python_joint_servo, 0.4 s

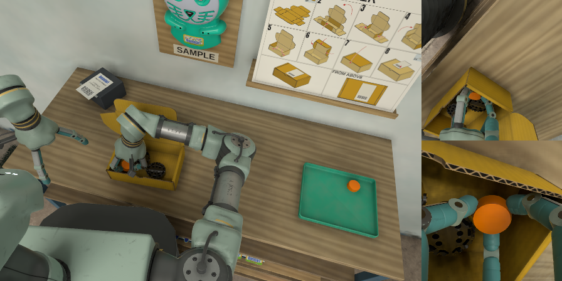R joints 69 15 -78 105 -137 102 160, 422 52 35, -5 27 -96, 28 93 25, 32, tips 0 -24 146, 21 12 146, -22 12 146. L joints 106 51 -96 131 -112 106 110, 369 215 175, 0 0 -100, 44 90 0, 142, tips 0 82 147, 70 -41 147, -71 -41 147. Torso joints 345. Base. Camera -11 -214 884, 54 0 -84, 6 -100 4
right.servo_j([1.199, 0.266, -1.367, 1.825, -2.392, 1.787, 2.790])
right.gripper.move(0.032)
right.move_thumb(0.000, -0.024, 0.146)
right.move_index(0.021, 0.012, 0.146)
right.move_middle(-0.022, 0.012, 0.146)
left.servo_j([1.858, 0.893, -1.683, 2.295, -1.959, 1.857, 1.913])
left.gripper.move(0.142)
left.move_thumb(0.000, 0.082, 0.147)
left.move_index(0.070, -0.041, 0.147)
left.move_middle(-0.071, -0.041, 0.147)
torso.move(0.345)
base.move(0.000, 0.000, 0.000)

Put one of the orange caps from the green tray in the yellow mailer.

right.servo_j([1.180, 0.267, -1.376, 1.817, -2.406, 1.770, 2.789])
right.gripper.move(0.018)
right.move_thumb(0.000, -0.016, 0.142)
right.move_index(0.010, 0.006, 0.141)
right.move_middle(-0.011, 0.006, 0.141)
left.move_thumb(0.000, 0.082, 0.146)
left.move_index(0.071, -0.041, 0.147)
